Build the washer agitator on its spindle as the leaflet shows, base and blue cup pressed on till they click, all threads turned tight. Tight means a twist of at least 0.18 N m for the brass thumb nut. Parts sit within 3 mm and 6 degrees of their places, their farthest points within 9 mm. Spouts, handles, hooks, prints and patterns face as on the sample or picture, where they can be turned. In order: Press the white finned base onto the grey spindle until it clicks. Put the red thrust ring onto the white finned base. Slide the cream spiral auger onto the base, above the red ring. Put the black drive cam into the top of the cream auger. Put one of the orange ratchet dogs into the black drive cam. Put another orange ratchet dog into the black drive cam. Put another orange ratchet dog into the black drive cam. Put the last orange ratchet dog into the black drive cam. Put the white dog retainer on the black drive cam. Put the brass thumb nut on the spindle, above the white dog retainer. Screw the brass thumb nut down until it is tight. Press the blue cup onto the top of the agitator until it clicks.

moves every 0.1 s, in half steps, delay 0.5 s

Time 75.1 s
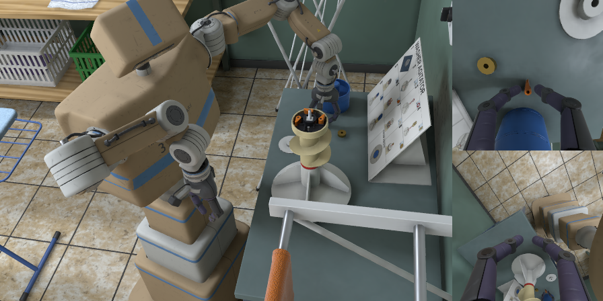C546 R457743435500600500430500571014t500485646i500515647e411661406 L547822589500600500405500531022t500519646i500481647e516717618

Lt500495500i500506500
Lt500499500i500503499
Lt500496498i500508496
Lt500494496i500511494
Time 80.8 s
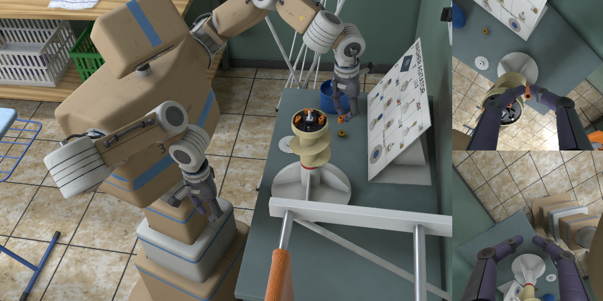C546 R457743435500600500430500571014t500485646i500515647e411661406 L548739504501600500542500409004t500511646i500490647e507666547

L463502503501554502500
L473508502501550502500
L484510500498542501500
L492510502498532501500
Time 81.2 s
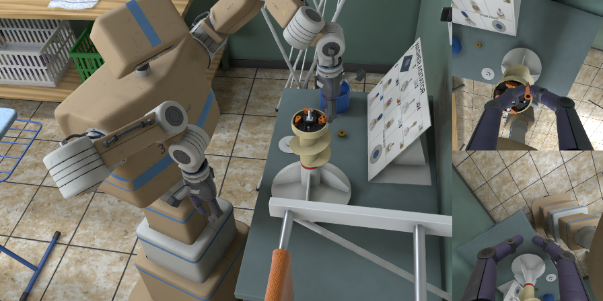C546 R457743435500600500430500571014t500485646i500515647e411661406 L536735502501600500501500400004t500511646i500490647e503660550

L495506503
L497502502500506500500
hold
hold
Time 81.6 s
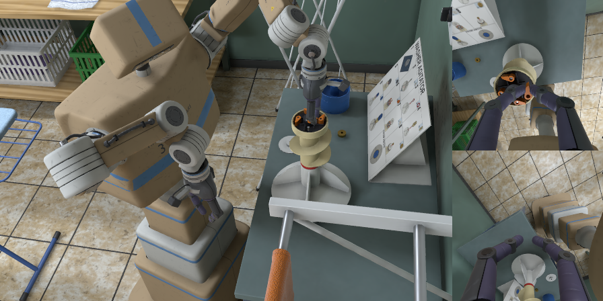C546 R457743435500600500430500571014t500485646i500515647e411661406 L528736502501600500462501408004t500511646i500490647e502658553

hold
hold
L499498505
hold
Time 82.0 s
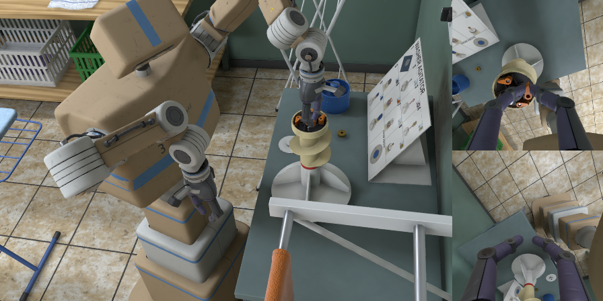C546 R457743435500600500430500571014t500485646i500515647e411661406 L527738501500600500448500414004t500511646i500490647e502658554

L499498505
hold
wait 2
L498500501
L498504501500498500500
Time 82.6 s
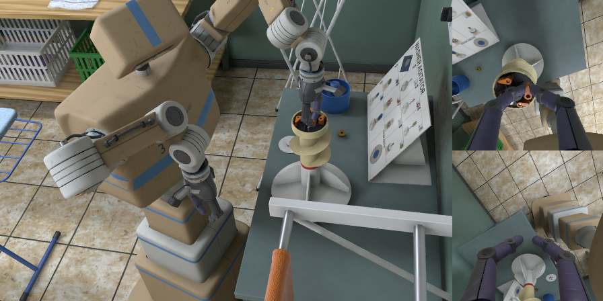C546 R457743435500600500430500571014t500485646i500515647e411661406 L527738502500600500448500414004t500511646i500490647e502658555

L498508501
L499508503
L499508503
L498508504
L497508502
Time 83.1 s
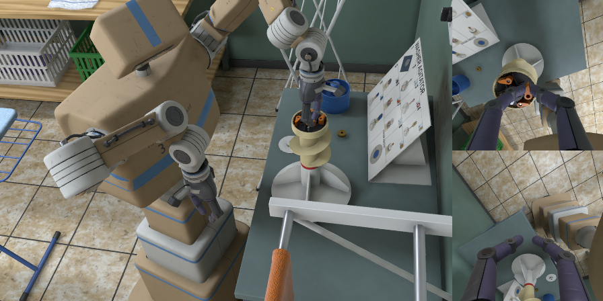C546 R457743435500600500430500571014t500485646i500515647e411661406 L527738502500600500448500414004t500511646i500490647e502658555

L498508501
L498508501
hold
hold
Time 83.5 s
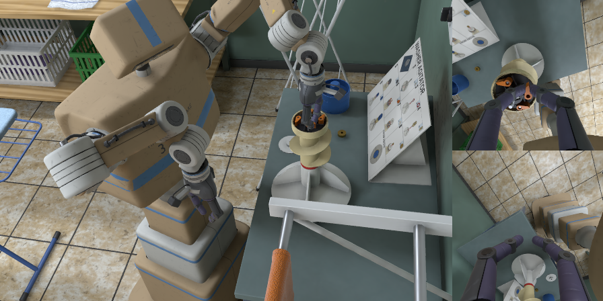C546 R457743435500600500430500571014t500485646i500515647e411661406 L527740502500600500449500414004t500511646i500490647e503659555

hold
L498498504
L498502504t500494498i500509497
Lt500498499i500503499
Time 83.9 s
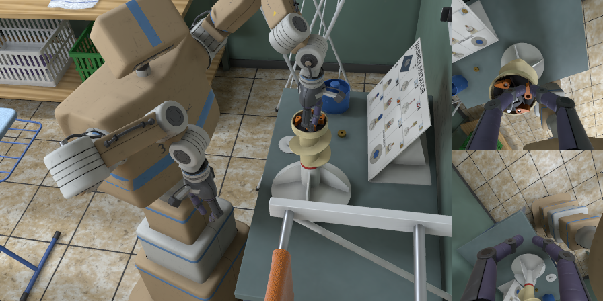C546 R457743435500600500430500571014t500485646i500515647e411661406 L527742502500600500449500414004t500511646i500490647e504660555

Lt500501500i500499500
L498496501t500503500i500497500
Lt500504500i500496500
hold
hold
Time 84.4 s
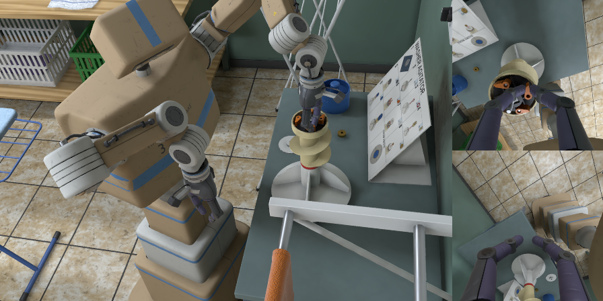C546 R457743435500600500430500571014t500485646i500515647e411661406 L527743502500600500449500414004t500511646i500490647e505660555

hold
hold
hold
L499472503
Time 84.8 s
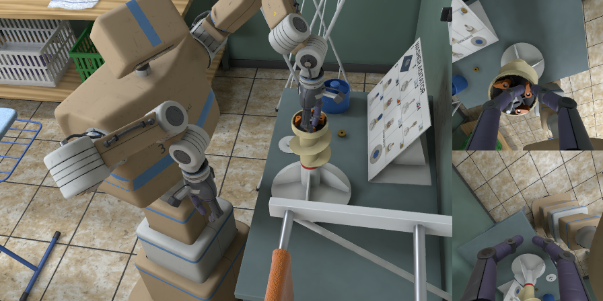C546 R457743435500600500430500571014t500485646i500515647e411661406 L527743502500600500449500414011t500514646i500487647e505660555

L498444508499500498500t500505500i500494500
L493424532497500495500t500514500i500484499
L490424562496502493500i500486499e485472565
L490456597497500495500t500509500e506486594
L492498616500496500500i500496500
L497540620504490507500
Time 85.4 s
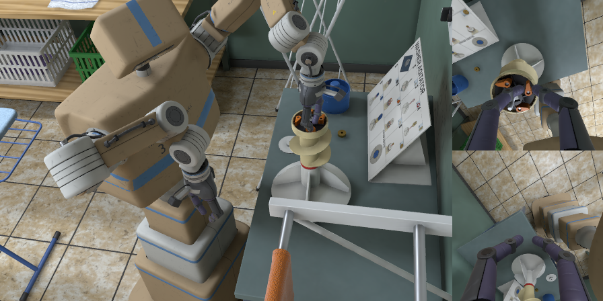C546 R457743435500600500430500571014t500485646i500515647e411661406 L527739502500600500449500414014t500516646i500485647e504659555

L498568610507486512500
L500586602508484514500
L498590592508484514500
L496598584507484512500
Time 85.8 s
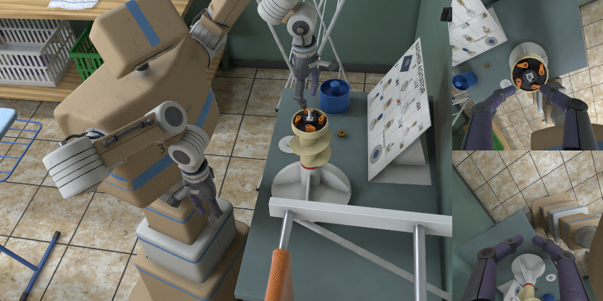C546 R457743435500600500430500571014t500485646i500515647e411661406 L525728516505600497449500414041t500530646i500471646e501654568

L490606578506486510500
L487610568503488505500
L483612561501490502500e531580544
L478614553501492497500e532592542
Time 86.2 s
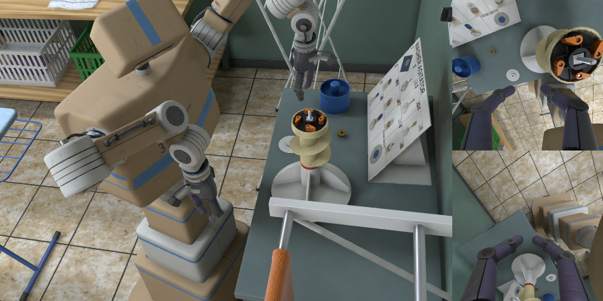C546 R457743435500600500430500571014t500485646i500515647e411661406 L525742538497600501457499410043t500530646i500471646e507661588

L474618546500492496500e528598535
L474618539499492494500e521598532
L474618534498494492500e514600527
L474618531497494490500e505602525
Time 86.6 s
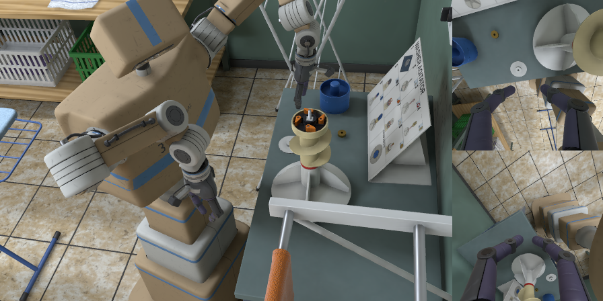C546 R457743435500600500430500571014t500485646i500515647e411661406 L524765554490599503466499406043t500530646i500471646e514674599

Re502502499 L479612527497494490500e498598524
L484592521497492490500e492578518
L488568512497494490500
L493536504499496494500
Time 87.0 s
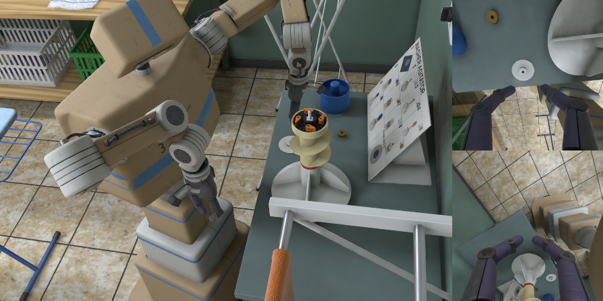C546 R457743435500600500430500571014t500485646i500515647e411661406 L519791563492600502472500404043t500530646i500471646e520694608

L497510499
hold
hold
hold
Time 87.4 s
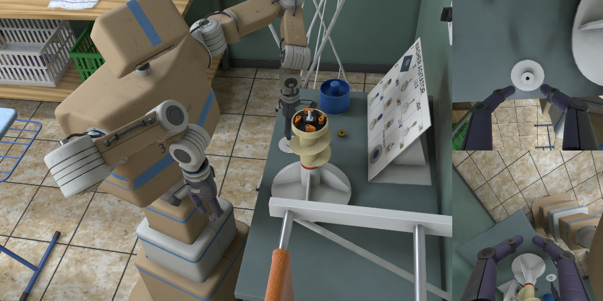C546 R457743435500600500430500571014t500485646i500515647e411661406 L515813568498600500477500403043t500530646i500471646e520713612

hold
L496496498
L497496495
hold
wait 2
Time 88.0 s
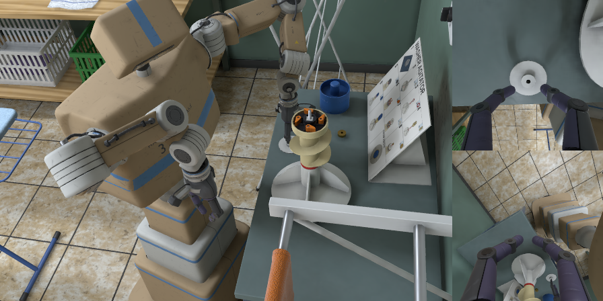C546 R457743435500600500430500571014t500485646i500515647e411662406 L515816568500600500478500403043t500530646i500471646e520716612

L497510499
L497522499
L498528501
L498526501499500498500
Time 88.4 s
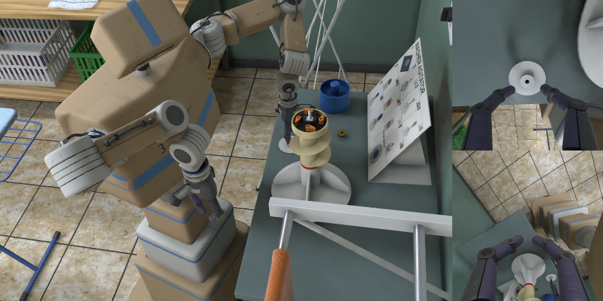C546 R457743435500600500430500571014t500485646i500515647e411662406 L515816568500600500478500403043t500530646i500471646e520716612

L498522501e497520499
L497514499t500495500i500505500e497518502
L499508498
L497504499t500495500i500505500
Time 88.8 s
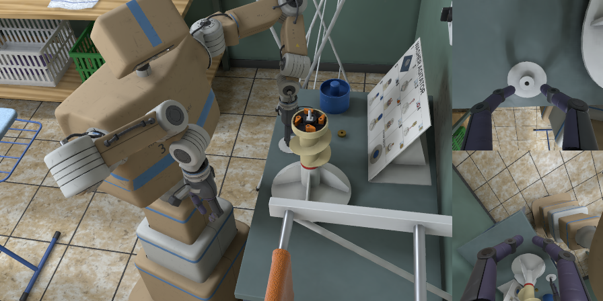C546 R457743435500600500430500571014t500485646i500515647e411662406 L515819568500600500478500403043t500530646i500471646e521717611

Lt500494500i500505500
L497498499t500495500i500505500
Lt500494500i500505500
Lt500495498i500508498
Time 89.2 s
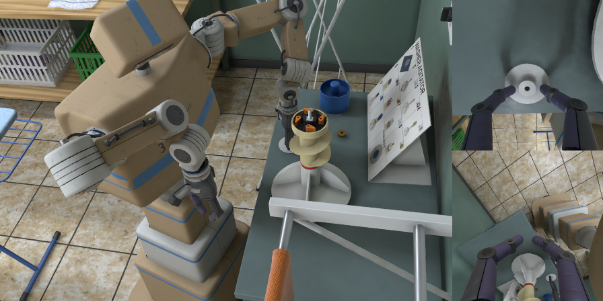C546 R457743435500600500430500571014t500485646i500515647e411661406 L515824568500600500478500403038t500528646i500473646e520721611

Lt500489495i500518493
Lt500484493i500525489
L498494501i500524490
L500474500t500484494i500524491
L501448497t500489497i500516495
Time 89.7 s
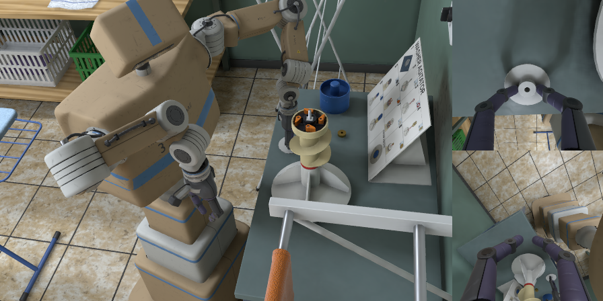C546 R457743435500600500430500571014t500485646i500515647e411661406 L515824568500600500478500403029t500522647i500477647e520722611

L511414487t500493498i500510497
L522390478t500492498i500512497
L532374467t500490497i500514496
L535370461t500488496i500517494e512422477
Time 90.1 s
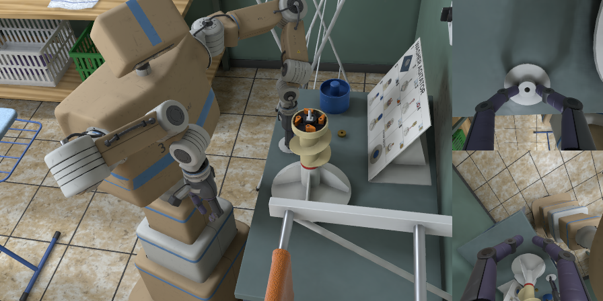C546 R457743435500600500430500571014t500485646i500515647e411661406 L515824568500600500478500403026t500521646i500479646e520722611

L530370457t500487495i500520493e510398462
L519366454t500485495i500522492e501386458
L509366453t500484494i500524490e491388457
L499368452501502502500e477388458
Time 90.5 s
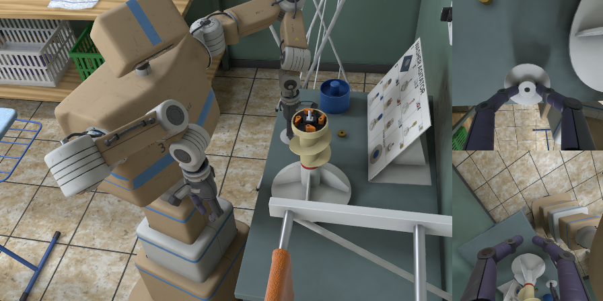C546 R457743435500600500430500571014t500485646i500515647e411661406 L518809565501600499478499403027t500521646i500478646e520715613

L494368450e469392456
L491370450e462400455
L492372442e460412447
L492378435e453414437
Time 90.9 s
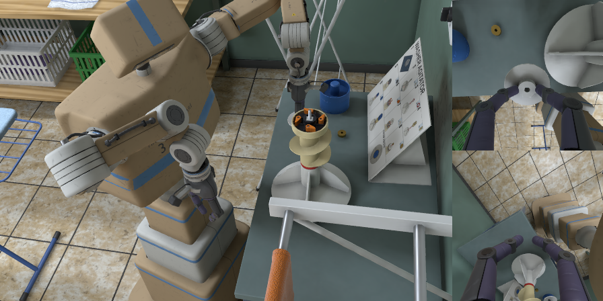C546 R458743435500600500430500571014t500485646i500515647e411661406 L524783557501600499478499403026t500521646i500478646e521696607

L494386422e453422421
L498398410
L505424395e462450385
L512450386500500500500e466466371
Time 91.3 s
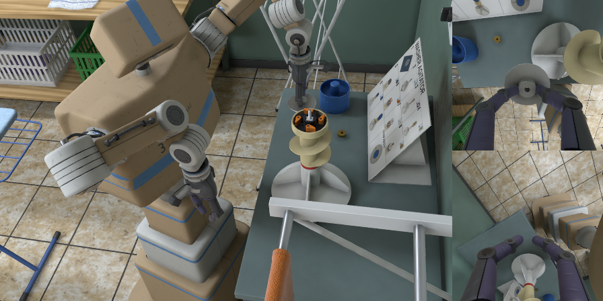C546 R457743435500600500430500571014t500485646i500515647e411661406 L524756547501600500477500403025t500521646i500479646e514674599

L511486405e485492395
L508512435
L505514469
L502506492
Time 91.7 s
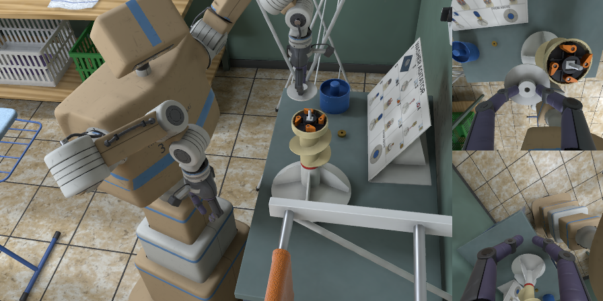C546 R457743435500600500430500571014t500485646i500515647e411661406 L523733532500600500477500403025t500521646i500479646e505658584

hold
hold
hold
hold
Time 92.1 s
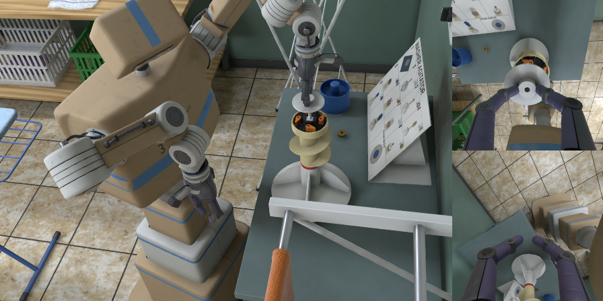C546 R457743435500600500430500571014t500485646i500515647e411661406 L526728512500600501477501403025t500521646i500479646e501655564

hold
L499500505
hold
hold
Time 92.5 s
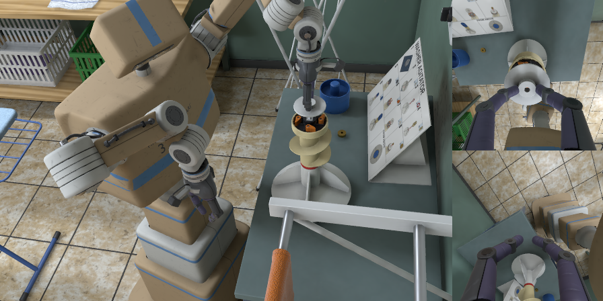C546 R457743435500600500430500571014t500485646i500515647e411661406 L526729511500600500477500403025t500521646i500479646e501655562

hold
hold
L497502502
L497506502
L498508501
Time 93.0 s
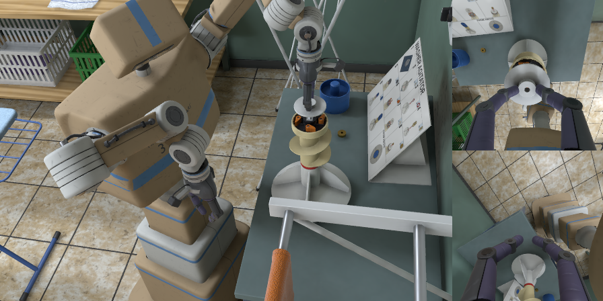C546 R457743435500600500430500571014t500485646i500515647e411661406 L526729511500600500477500403025t500521646i500479646e502655563

L498508501
L498510501
L497510502
L497508502
L497508502
L499508503
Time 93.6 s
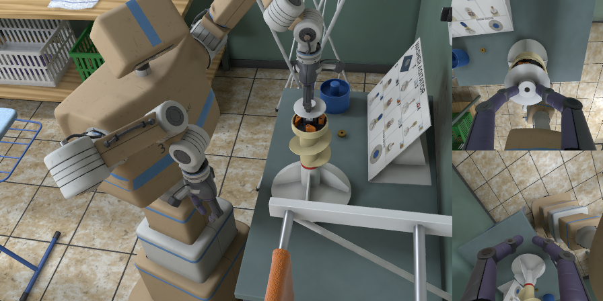C546 R457743435500600500430500571014t500485646i500515647e411661406 L526731511500600500477500403025t500521646i500479646e503656563

L499508503
L498508501
L497510502
L497510502
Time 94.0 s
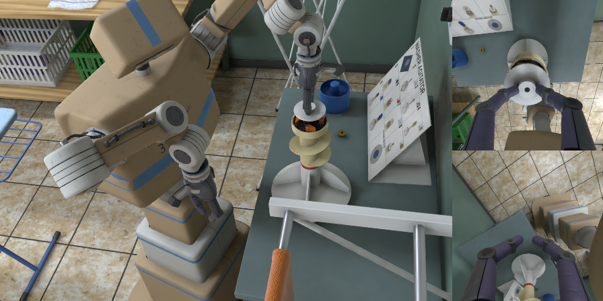C546 R457743435500600500430500571014t500485646i500515647e411661406 L526733511500600500477500403025t500521646i500479646e504657563

L499510503
L499510503
L497508502
L497508502
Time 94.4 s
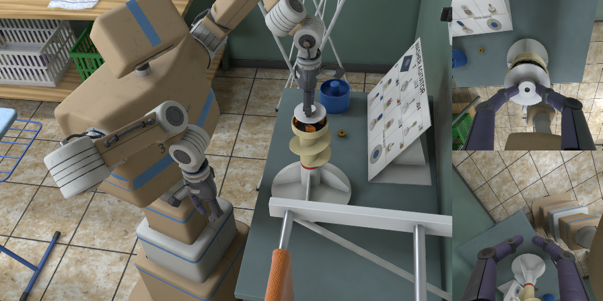C546 R457743435500600500430500571014t500485646i500515647e411661406 L526735511500600500477500403025t500521646i500479646e505658564

L498508501
hold
hold
hold
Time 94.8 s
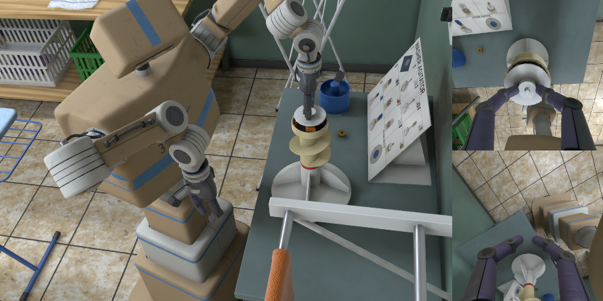C546 R457743435500600500430500571014t500485646i500515647e411661406 L526738511500600500477500403025t500521646i500479646e507659564

Lt500487495i500519493
L498498504502500499500t500495499i500508498
Lt500501500i500499500
Lt500503500i500497500
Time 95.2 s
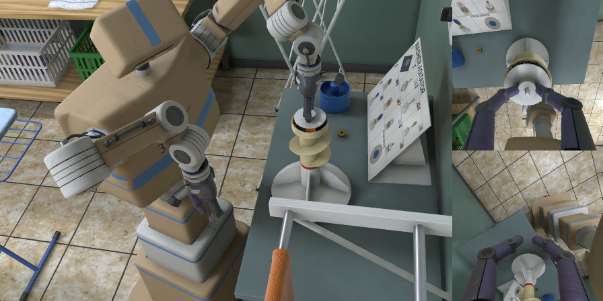C546 R457743435500600500430500571014t500485646i500515647e411661406 L526740511500600500477500403025t500521646i500479646e507660564

Lt500504500i500496500
Lt500506500i500495500
L498498501
Li500498500
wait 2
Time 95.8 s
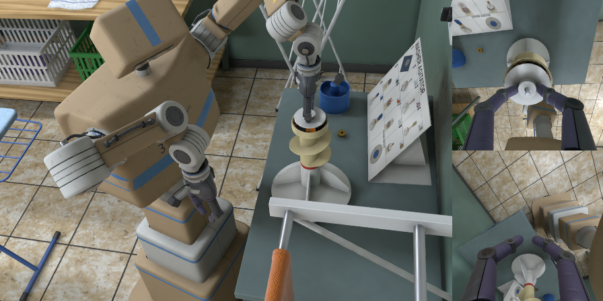C546 R457743435500600500430500571014t500485646i500515647e411661406 L526740511500600501477501403031t500524646i500476646e507660564

L498494501
L498474501
L500450504500498500500
L518446515500478500500
L541462527500456500500
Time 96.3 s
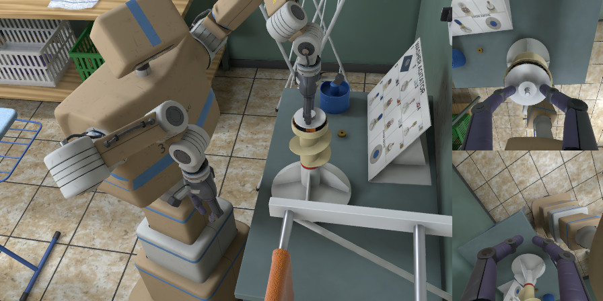C546 R457743435500600500430500571014t500485646i500515647e411661406 L526740511500600501477501403040t500529646i500472646e507660563

L569500543500444500500i500499500
L588538555500442500500
L584568564500440500500
L572582571500436500500
